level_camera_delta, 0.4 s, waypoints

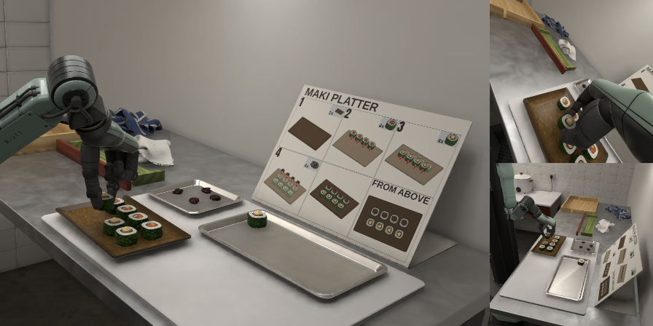R -236 391 1011, 1 100 0, 33 0 95, 16, tips 20 29 148, 21 77 150, 9 52 83, -13 49 74. Base. Camera 473, 2 29 96, 100 -7 0

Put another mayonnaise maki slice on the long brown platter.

R496502501500499501486t501504499i500496499m500500501r500500500 B500500500
